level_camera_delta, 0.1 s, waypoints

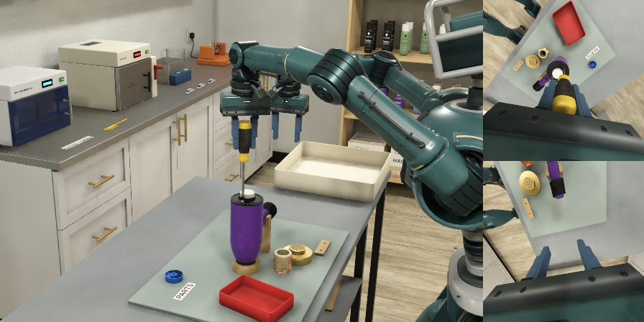R 136 508 1661, 0 100 1, -93 0 37, 52. L 14 443 1384, 0 100 -1, -98 0 -18, 29. Base. Camera 1622, 1 33 94, 100 -2 0

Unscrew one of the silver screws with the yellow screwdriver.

R499500500500501500500 L500503500500488500472 B500500500
